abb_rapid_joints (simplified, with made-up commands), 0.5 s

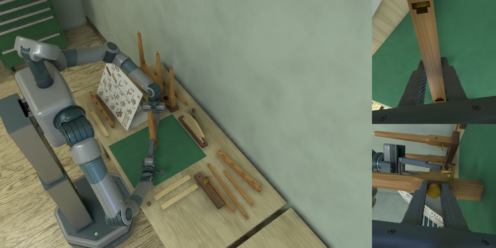R joints -4 41 -45 91 3 33 -67, 448 -135 855, 60 80 0, -3 3 -100, 25. L joints 68 16 -103 84 -94 59 -60, 529 -27 848, -18 -25 -95, 80 -60 0, 26. Torso joints 873. Base. Camera 5 -1095 2448, 35 49 -80, 83 -56 2
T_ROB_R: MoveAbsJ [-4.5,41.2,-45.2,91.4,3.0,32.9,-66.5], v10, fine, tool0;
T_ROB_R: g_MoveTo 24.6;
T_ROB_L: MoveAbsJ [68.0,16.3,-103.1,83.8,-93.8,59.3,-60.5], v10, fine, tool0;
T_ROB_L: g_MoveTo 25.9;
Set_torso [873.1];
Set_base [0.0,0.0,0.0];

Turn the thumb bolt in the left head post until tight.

T_ROB_R: MoveAbsJ [-3.9,41.7,-46.2,91.7,3.9,32.7,-64.7], v10, fine, tool0;
T_ROB_R: g_MoveTo 39.6;
T_ROB_L: MoveAbsJ [68.0,16.3,-103.2,84.1,-94.0,59.2,-60.2], v10, fine, tool0;
T_ROB_L: g_MoveTo 0.9;
Set_base [-0.1,0.2,0.0];
